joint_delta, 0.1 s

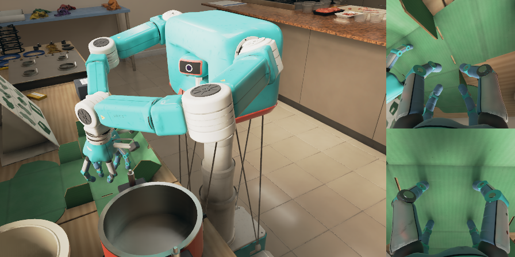R joints 84 11 -87 71 86 -75 34, 440 36 14, 0 0 -100, 73 68 0, 105, tips 0 -59 123, 59 0 123, 0 59 123, -60 0 123. L joints 76 54 -76 97 92 -70 -15, 487 180 92, 5 -20 -98, -29 94 -20, 50, tips 0 31 123, 31 0 123, 0 -32 123, -31 0 123. Torso joints 482. Base. Camera 563 896 607, -39 -77 -50, -88 47 -4

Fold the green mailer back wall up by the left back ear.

R488496491497491513496498t500502500i501500501m500500500r508500502 L504474510437505490292501t500500500i500500500m500499500r499500500 B500500500
